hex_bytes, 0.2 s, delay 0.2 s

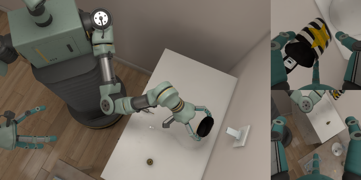R -325 729 99, 75 63 20, 23 4 -97, 142, tips 0 -82 147, 71 41 147, -71 41 147. L 248 885 143, 63 68 -36, -59 73 34, 105, tips 0 60 147, 53 -30 146, -53 -30 147. Camera 1111, -1 95 32, 100 1 0

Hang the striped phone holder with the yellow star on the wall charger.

8038008048008008000008008008008008008008008008008017E58208008008005E980080080080180C7FE800800800
